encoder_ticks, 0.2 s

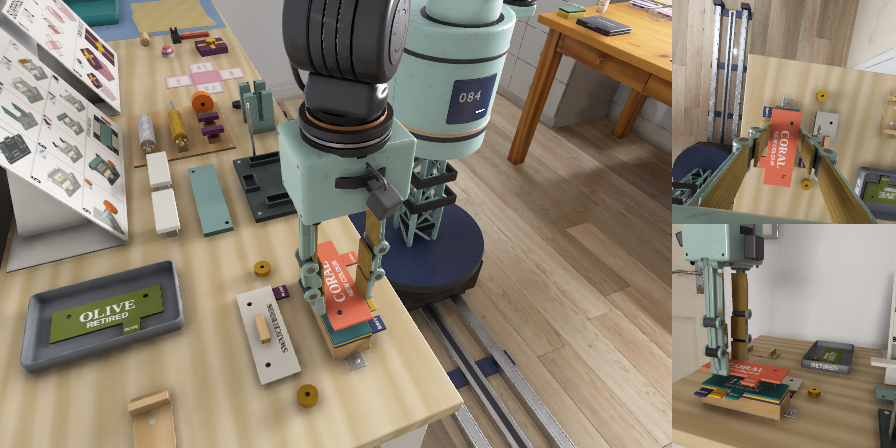R joints 44 47 102 0 30 -43, 593 -546 95, 0 0 -100, -1 -100 0, 55. Torso joints 157. Camera 933 -697 552, -68 28 -68, 38 93 1
2550,2582,3214,2048,2395,1553,55,157

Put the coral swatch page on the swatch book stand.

2550,2586,3215,2048,2390,1554,44,157
